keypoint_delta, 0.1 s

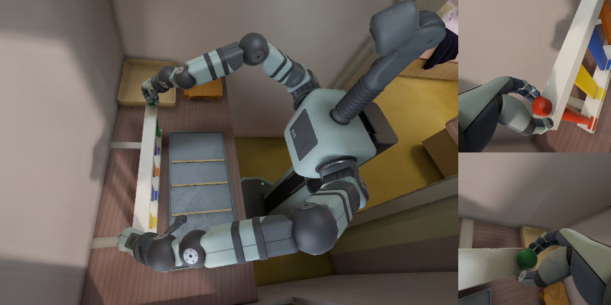R -185 670 618, 1 100 0, -76 0 65, 41, tips 13 13 104, 20 67 105, 5 66 105, -8 34 54. L -127 669 93, 0 100 1, 94 0 -33, 41, tips 12 -13 104, 20 -67 105, 5 -67 105, -8 -34 53. Base. Camera 1727, 16 84 51, 98 -19 0

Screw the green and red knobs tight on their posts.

R500501500507501525489501471t500499500i500499500m500500500r500500502 L498501501509499528495500469t500500500i500501500m500500500r500500501 B500500500
